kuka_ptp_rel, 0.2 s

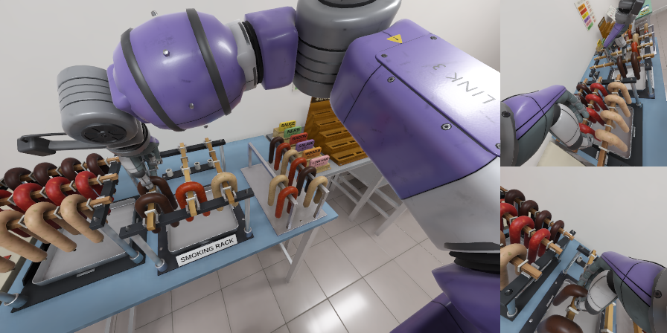R joints 140 9 -106 97 76 -72 92, 516 85 1037, -5 3 -100, 100 2 -5, 18, tips 15 30 124, 24 62 126, 6 62 125, -10 43 55. L joints 129 75 -81 80 112 -81 -37, 507 404 1118, 0 0 -100, -71 71 0, 30, tips 15 -24 125, 24 -69 125, 6 -69 125, -10 -40 66. Torso joints 422. Base. Camera 169 -31 1313, 71 -28 -64, -37 -93 0

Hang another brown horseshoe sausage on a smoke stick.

R: GRIP(3.1)
R: SET_thumb({thumb_x -0.3, thumb_y -8.9, thumb_z 2.9})
R: SET_index({index_x 0.3, index_y 3.7, index_z 1.0})
R: SET_middle({middle_x 0.3, middle_y 3.9, middle_z 1.5})
